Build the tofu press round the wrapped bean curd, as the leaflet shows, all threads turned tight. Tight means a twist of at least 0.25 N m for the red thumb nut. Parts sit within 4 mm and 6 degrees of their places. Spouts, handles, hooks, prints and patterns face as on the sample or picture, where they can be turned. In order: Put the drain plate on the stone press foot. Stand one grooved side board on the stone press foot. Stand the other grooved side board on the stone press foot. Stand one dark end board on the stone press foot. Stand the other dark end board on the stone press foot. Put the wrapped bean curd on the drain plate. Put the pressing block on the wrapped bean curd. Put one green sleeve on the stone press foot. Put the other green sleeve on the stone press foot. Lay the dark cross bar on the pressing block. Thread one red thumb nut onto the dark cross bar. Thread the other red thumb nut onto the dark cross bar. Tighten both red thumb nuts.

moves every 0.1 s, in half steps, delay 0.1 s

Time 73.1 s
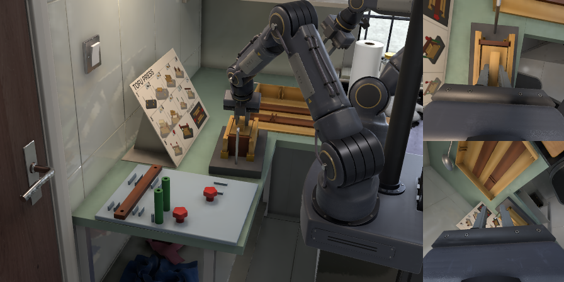C527 R595624659459585533543550425029e676568586 L531672624507590544599500483020e551569542

hold
hold
L501498498500500500515
hold
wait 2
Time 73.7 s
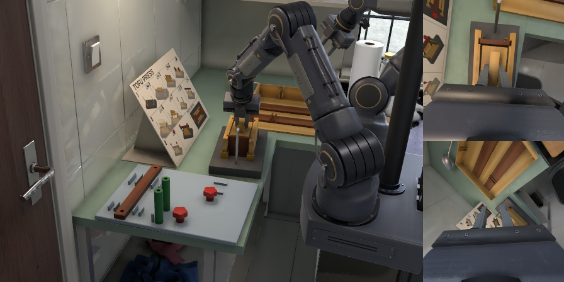C527 R595624659459585533543550425029e676568586 L531673624508590544599500483020e551570543

hold
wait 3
L500488497
L501474496
L499454494498502503500
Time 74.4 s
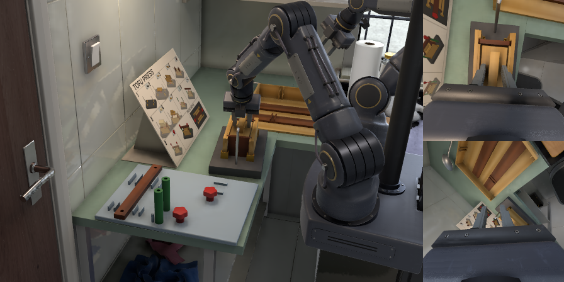C527 R595624659459585533543550425029e676568586 L531671624508590544599500483035e552569542

L496440489494504508510
L485436470488506511500
L471442446484510513500
L458454421480512515500
